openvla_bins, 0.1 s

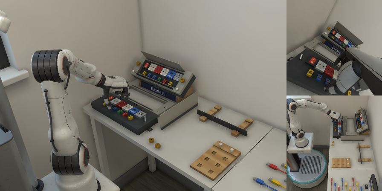R -126 29 1612, 18 79 59, 74 -50 45, 58, tips 25 10 177, 21 116 178, 9 62 106, -14 57 94, -30 55 84. Base. Camera 929, -8 -85 -52

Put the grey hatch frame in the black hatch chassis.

129 127 129 126 127 130 142 127 128 128 128 132 128 128 128 128 128 128 128 128 128 128 128 128 128
